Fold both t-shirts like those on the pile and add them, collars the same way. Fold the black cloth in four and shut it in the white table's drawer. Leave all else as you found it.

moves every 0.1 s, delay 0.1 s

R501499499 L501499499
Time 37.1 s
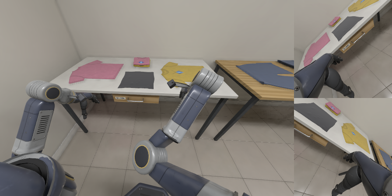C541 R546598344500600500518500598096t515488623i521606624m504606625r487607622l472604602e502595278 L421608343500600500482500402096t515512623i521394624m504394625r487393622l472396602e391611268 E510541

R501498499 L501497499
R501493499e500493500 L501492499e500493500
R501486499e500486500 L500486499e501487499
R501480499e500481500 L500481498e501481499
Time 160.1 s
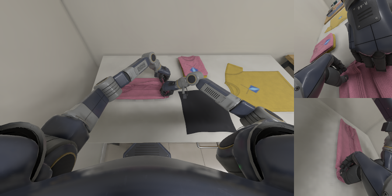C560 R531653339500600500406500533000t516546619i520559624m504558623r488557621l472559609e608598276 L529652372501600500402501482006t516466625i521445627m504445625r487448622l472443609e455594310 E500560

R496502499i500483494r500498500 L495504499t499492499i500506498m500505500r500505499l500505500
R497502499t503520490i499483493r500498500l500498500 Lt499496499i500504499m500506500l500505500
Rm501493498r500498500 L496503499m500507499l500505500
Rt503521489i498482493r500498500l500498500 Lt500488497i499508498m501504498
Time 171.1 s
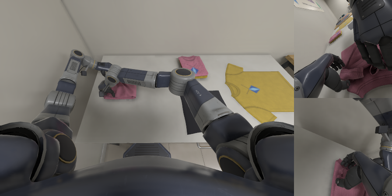C560 R435645335505600498406506534047t515516625i521577626m504578625r488578622l473581609e534584312 L434645373520598504404521483047t515484624i521422625m504422625r488422622l472420609e407598294 E500560

R500498499 L500498498
hold
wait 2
R500499499 L500499499
hold
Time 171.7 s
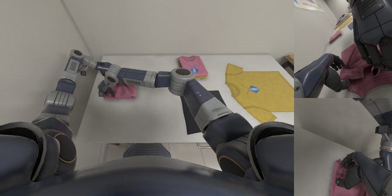C560 R435644335505600498406506534047t515516625i521577626m504578625r488578622l473581609e534584312 L434644372520598504404521482047t515484624i521422625m504422625r488422622l472420609e407598294 E500560

hold
hold
hold
R503499500501500504500 L503499498499500505500
R504500502503500507500 L505499497498500509500
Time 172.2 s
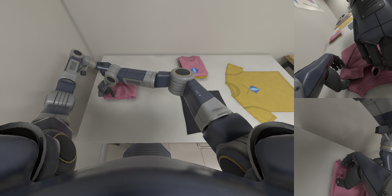C560 R435644335505600498406506534047t515516625i521577626m504578625r488578622l473581609e533584312 L434644373520598504404521482047t515484624i521422625m504422625r488422622l472420609e407598294 E500560

R505501504503500508500 L507499497498500511500
R505500503503500508500 L507499497499500512500
R504500503503500508500e515506500 L506499498499500512500
R503500502503500508500 L504500498498499510500
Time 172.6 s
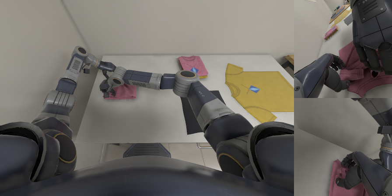C560 R436645336494600502406494534047t515516625i521577626m504578625r488578622l473581609e540588312 L435645372505600501402505482047t515484624i521422625m504422625r488422622l472420609e407598294 E500560

R498499501502500505500 L498499498499500506500
R493499499 L493499498
R489499499 L489499499
R489499499 L489499499
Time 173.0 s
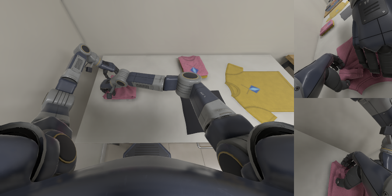C560 R434645337487599505407486533047t515516625i521577626m504578625r488578622l473581609e542589312 L434645371495600499402495482047t515484624i521422625m504422625r488422622l472420609e406597294 E500560

R490499499 L490499499
R491499499 L490499499
R491499499 L491498499
R491499499 L491499498
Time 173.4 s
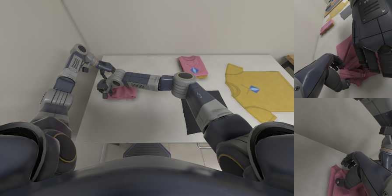C560 R429645337487599505407486533047t515516625i521577626m504578625r488578622l473581609e537589311 L429645371495600499402495482047t515484624i521422625m504422625r488422622l472420609e405596294 E500560

R494499498 L495499498
L499499499
hold
hold
